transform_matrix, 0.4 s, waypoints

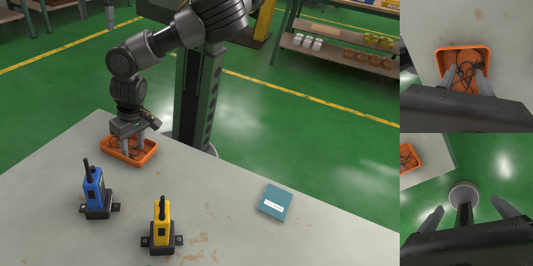R 365 -126 282, 0 0 -100, 0 -100 0, 110. L 544 179 25, 0 0 -100, 99 -17 0, 46. Camera 965 610 599, -68 -35 -64, -53 84 11
right matrix: 1.000 0.001 -0.001 0.365 0.001 -1.000 0.000 -0.126 -0.001 0.000 -1.000 0.282; gripper: 0.110
left matrix: 0.168 0.986 0.003 0.544 0.986 -0.168 0.002 0.179 0.003 0.002 -1.000 0.025; gripper: 0.046

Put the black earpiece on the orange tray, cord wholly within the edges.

right matrix: 1.000 0.000 -0.001 0.365 0.000 -1.000 0.000 -0.126 -0.001 0.000 -1.000 0.282
left matrix: 0.168 0.986 0.003 0.543 0.986 -0.168 0.003 0.178 0.003 0.002 -1.000 0.042
